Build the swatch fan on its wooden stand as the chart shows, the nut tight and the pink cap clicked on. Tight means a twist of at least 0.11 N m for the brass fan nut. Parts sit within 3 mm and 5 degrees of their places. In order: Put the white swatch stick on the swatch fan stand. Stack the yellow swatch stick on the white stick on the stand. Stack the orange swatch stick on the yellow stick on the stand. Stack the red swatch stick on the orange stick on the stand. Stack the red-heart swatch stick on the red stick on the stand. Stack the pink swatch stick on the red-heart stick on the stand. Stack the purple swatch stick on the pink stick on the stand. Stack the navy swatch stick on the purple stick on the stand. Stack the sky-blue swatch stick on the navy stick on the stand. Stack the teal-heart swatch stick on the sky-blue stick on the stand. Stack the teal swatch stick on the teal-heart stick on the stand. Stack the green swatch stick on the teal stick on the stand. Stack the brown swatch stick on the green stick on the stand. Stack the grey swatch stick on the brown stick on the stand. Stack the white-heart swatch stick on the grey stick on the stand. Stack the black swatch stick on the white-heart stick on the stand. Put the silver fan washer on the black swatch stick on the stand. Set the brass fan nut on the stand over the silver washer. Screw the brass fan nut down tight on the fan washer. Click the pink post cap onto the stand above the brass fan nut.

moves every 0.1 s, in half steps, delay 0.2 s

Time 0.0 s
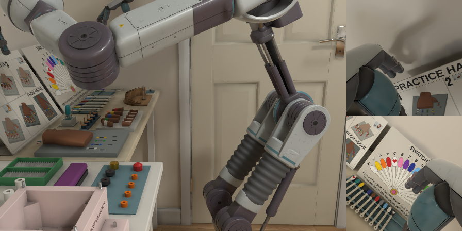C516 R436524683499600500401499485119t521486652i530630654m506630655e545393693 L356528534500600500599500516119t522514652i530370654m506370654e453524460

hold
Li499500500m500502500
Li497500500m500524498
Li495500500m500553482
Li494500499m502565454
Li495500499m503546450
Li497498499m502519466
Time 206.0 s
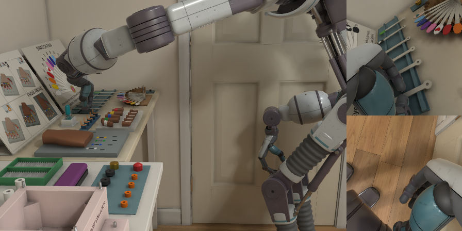C516 R619687668558577475428563529037t521529653i530587655m506587654e709584652 L407601634499600502503502400000t524457633i527427635m509446593e482515531

hold
Lt501498500i500501500
Lt500495500i500505500
Lt500495500
Lt500496500i500505500
Lt501500499i501501499m500500499
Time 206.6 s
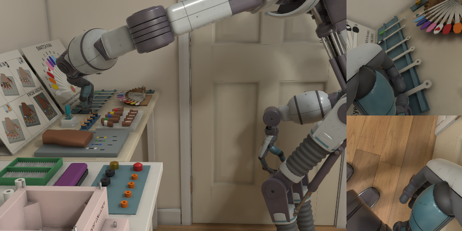C516 R619687668558577475428563529037t521529653i530587655m506587654e709584652 L407602634499600503503503400000t524454633i527429635m509446593e482515531

L500502500t501499498i501502498m500500497
Lt501497498i501503498m500500496
Li500503499m500500496
Lm500500496
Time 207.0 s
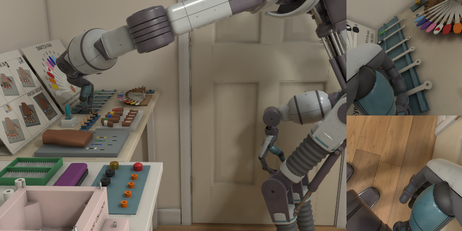C516 R619687668558577475428563529037t521529653i530587655m506587654e709584652 L407602634499600502503502400000t524454633i528430636m509446592e482515531

L500498500
L500490500
L500478500
L504462505500502500500
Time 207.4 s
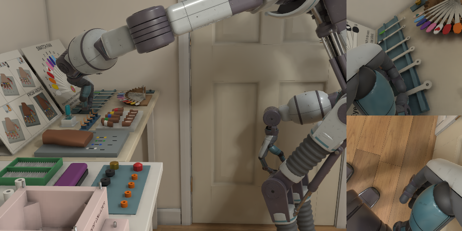C516 R619687668558577475428563529037t521529653i530587655m506587654e709584652 L407602634499600502503502400000t524454633i527430636m509446587e482515531

L511452509
L520442520500504500500
L530436531500506500500
L541438543500510500500e492472502
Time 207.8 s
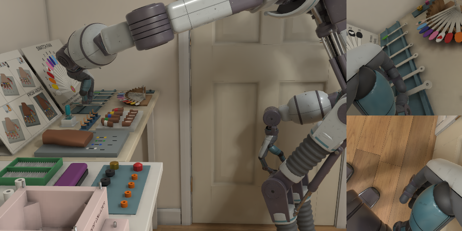C516 R619687667558577475428563529037t521529653i530587655m506587654e709584652 L408594635499600503502503400000t524454633i527430636m509446586e482513529

L552444553499516502500
L561456564499520502500
L566474571499522502500
L567486573499524502500e487502535
